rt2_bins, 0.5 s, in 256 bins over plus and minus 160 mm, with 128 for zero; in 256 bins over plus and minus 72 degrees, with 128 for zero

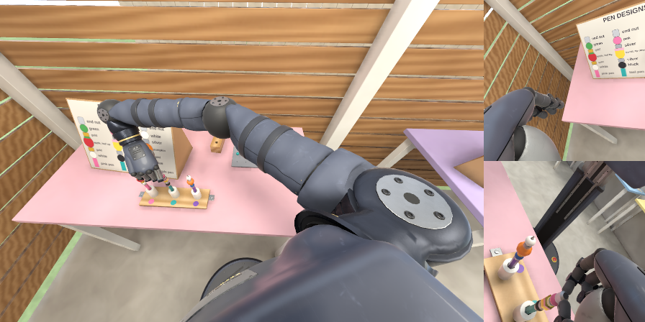R 513 21 158, 0 0 -100, -100 2 0, 0, tips 17 36 106, 19 58 108, 7 44 65, -10 41 58, -21 40 53. L 444 354 442, 0 0 -100, -100 0 0, 96, tips 15 12 123, 21 -106 124, 4 -106 125, -13 -107 122, -28 -104 102. Base. Head -34 52. Camera 112 -42 619, 51 -35 -79, -56 -83 0

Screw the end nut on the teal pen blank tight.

0 130 126 128 128 128 49 255 128 130 126 128 126 126 128 129 126 128 128 127 128 129 127 128 128 128 128 128 128 0 128 128 128 128 128 128 128 128 128 128 128 128 128 128 128 128 128 128 128 128
